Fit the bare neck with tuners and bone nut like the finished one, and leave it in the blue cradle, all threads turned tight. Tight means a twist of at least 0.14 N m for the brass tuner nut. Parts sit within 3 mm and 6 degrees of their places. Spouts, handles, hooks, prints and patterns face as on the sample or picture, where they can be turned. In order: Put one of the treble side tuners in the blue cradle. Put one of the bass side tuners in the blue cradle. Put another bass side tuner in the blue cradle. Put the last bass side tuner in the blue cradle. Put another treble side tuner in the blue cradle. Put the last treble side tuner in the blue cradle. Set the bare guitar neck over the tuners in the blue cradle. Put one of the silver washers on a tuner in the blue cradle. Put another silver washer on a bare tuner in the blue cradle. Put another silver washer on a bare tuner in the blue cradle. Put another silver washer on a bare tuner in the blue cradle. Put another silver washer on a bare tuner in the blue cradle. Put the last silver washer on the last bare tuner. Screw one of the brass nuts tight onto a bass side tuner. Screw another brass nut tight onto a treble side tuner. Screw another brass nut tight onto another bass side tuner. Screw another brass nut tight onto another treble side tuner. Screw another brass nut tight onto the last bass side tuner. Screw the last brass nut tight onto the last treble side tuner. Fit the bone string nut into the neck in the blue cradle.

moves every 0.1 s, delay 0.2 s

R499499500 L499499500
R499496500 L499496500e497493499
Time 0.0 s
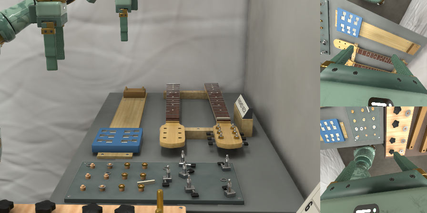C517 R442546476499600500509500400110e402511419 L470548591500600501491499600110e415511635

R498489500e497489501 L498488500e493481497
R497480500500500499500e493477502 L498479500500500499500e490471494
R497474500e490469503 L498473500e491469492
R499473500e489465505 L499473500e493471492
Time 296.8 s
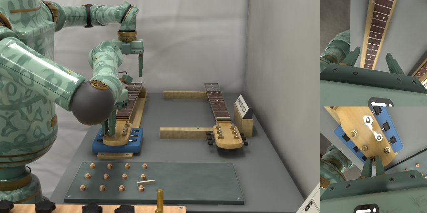C517 R460608536500600500591501458012e462563464 L470586627500600501600500496075e426537684

R500500500500500500508
R500500500500496500500
R500500500500477499500
R500500500500455499500
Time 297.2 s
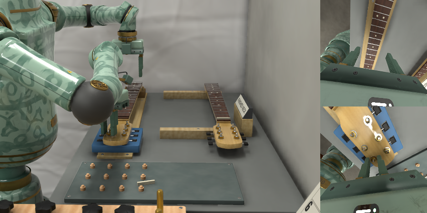C517 R460608536499600500591501458020e462563465 L470586627500600501600500496075e426537684

R499499500500444500500
R499499500500442500500
R499499500500442500500
R499500500500442500500
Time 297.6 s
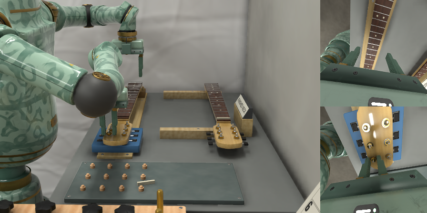C517 R460608537500600500600500509020e464558464 L470586627500600501600500496075e426537684

R500500500500442500500
R500499500500442500500
R500499499500442500500
R499499499500442500500
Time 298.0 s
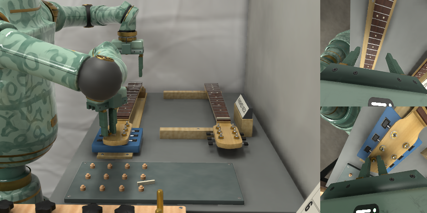C517 R460608537500600501560499580020e467549464 L470586627500600501600500496075e426537684

R499499500500442500500
R500499500500442499500
R500500500500441499500
R499500500500441500500
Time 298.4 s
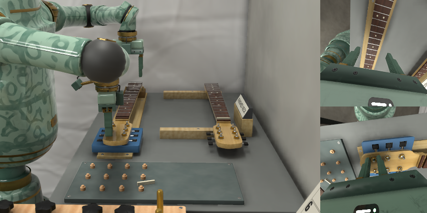C517 R460608536499600501481499598020e469540465 L470586627500600501600500496075e426537684

R499499500499442500500
R500499500500442500500
R500499500500442500500
R500500499500442500500
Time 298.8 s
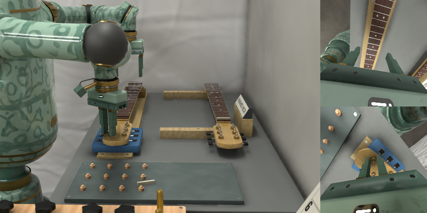C517 R460608536500600500414500551020e470532467 L470586627500600501600500496075e426537684

R499500500500442500500
R499499500500442500500
R500499500500442500500
R500499500500442500500
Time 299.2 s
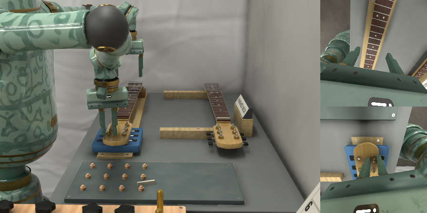C517 R460608536500600501405500470020e470525470 L470586627500600501600500496075e426537684

R499500500500442500500
R499500500500442499500
R500499500500441499500
R500499500499441500500
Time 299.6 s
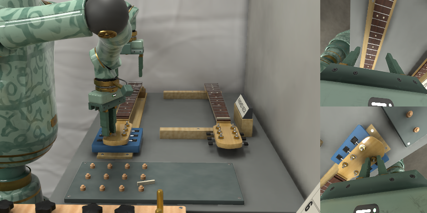C517 R460608536499600501458500409020e470518473 L470586627500600501600500496075e426537684

R500500500499442500500
R499500499500442500500
R499499500500442500500
R500499500500445500500
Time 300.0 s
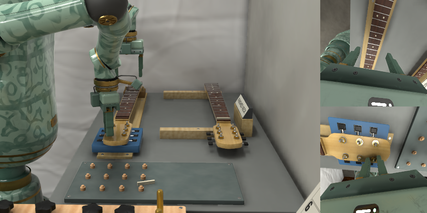C517 R460608536500600500539500408020e469512477 L470586627500600501600500496075e426537684

R500499500500465500500
R500500499500486500500
hold
R500500500500500500480
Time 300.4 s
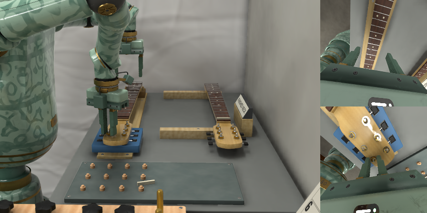C517 R460608536499600501590501456020e469508480 L470586627500600501600500496075e426537684

hold
R500499500
hold
hold
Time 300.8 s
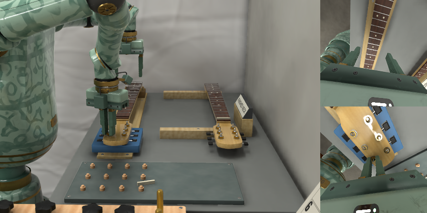C517 R460608536499600501591501458012e469508480 L470586627500600501600500496075e426537684

hold
R500499500500523500500
R500499500500546500500
R500499500500557500500
R500499500500557500500
R500499500500557500500
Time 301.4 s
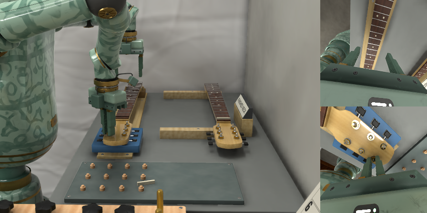C517 R460608536499600500566501425012e469509478 L470586627500600501600500496075e426537684

R500499500500557500500
R500499500500557500500
R500499500501558499500
R500499500501558499500
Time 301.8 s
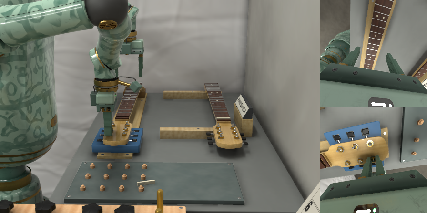C517 R460608536499600500490500400012e470515475 L470586627500600501600500496075e426537684

R500499500500557500500
R500499499500557500500
R500499499500557500500
R500499499501557500500
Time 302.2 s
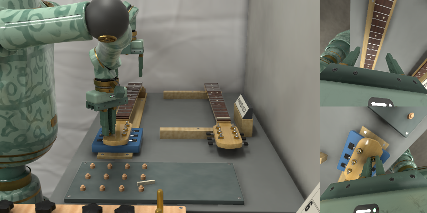C517 R460608536499600500420499439012e470521472 L470586627500600501600500496075e426537684

R500499499500557500500
R500499499500557500500
R500499499500557500500
R499499499500558499500
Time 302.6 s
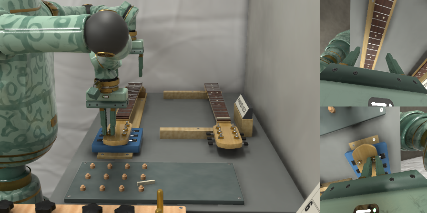C517 R460608536499600501401499517012e470528468 L470586627500600501600500496075e426537684

R499499500499558500500
R499499500500557500500
R499499499500557500500
R499499500500557500500
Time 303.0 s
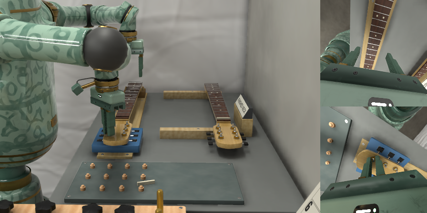C517 R460608536499600500446499584012e469536466 L470586627500600501600500496075e426537684

R499499500500557500500
R499499500500557500500
R499499500500557500500
R499499500500557500500
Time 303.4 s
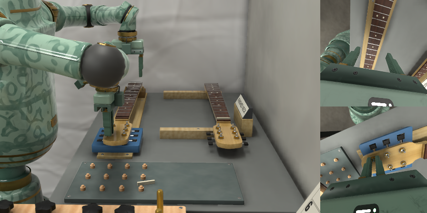C517 R460608536500600500524500597012e468544465 L470586627500600501600500496075e426537684

R500499500501557500500
R500499500501557500500
R500499500500557500500
R500499500500557500500
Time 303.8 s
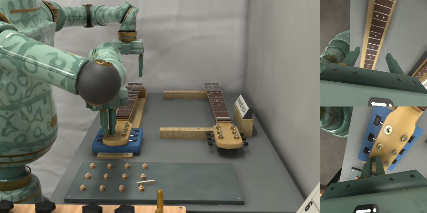C517 R460608536500600501588500548012e466552464 L470586627500600501600500496075e426537684

R500499501500554500500
R500499500500535500500
hold
R500499500
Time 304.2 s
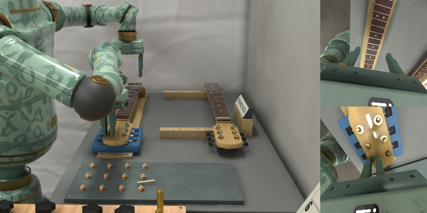C517 R460608536500600500596500473012e463561464 L470586627500600501600500496075e426537684

hold
R500499500500500500510
R500499500500500500508
hold
hold
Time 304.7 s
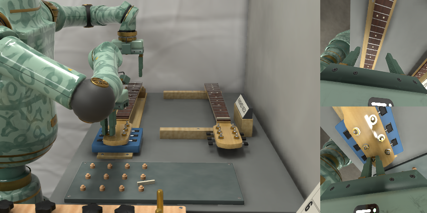C517 R460608536500600500595500468020e462562464 L470586627500600501600500496075e426537684

R499500500500496500500
R499500500500477500500
R500499500500455500500
R500499500500444500500
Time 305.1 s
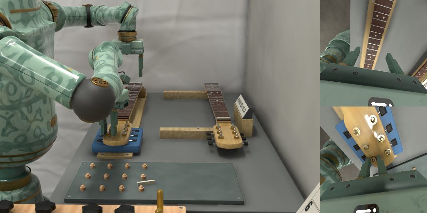C517 R460608536500600500595501470020e462562464 L470586627500600501600500496075e426537684

R500499500500442500500
R499500499500442500500
R499500500500442499500
R499500500500442499500
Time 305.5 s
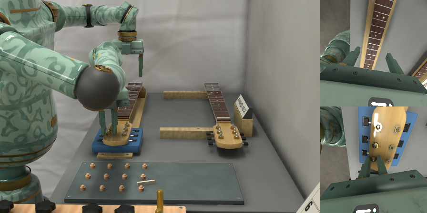C517 R460608536499600500591500540020e465554464 L470587627500600501600500496075e426537684

R500499500500442500500
R500499499500442500500
R500499500500442500500
R499499500500442500500
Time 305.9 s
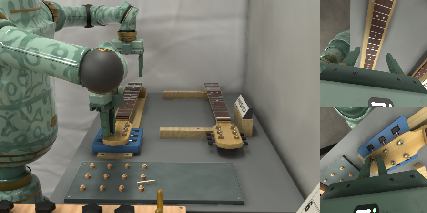C517 R460608536500600500532500595020e468545464 L470586627500600501600500496075e426537684

R499500500499441500500
R499500500500441500500
R500499500500442500500
R499499499500442500500
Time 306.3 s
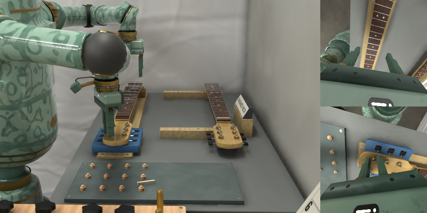C517 R460608536500600500450500587020e469537466 L470586627500600501600500496075e426537684

R499500500500442500500
R500500500500442500500
R500499500500442500500
R500499500500442500500
